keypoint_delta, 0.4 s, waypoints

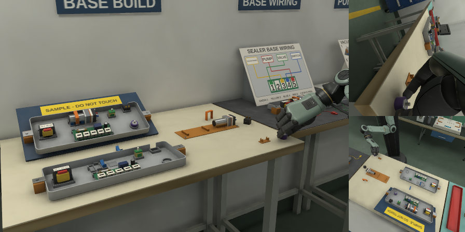R 384 417 1046, -33 81 49, -87 -6 -49, 10, tips 20 36 149, 21 78 150, 8 53 89, -14 48 79. Base. Camera 439, -1 31 95, 100 2 0

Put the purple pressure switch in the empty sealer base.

R498494499492499497508501507t501515495i502486496m500499493r500500494 B500500500
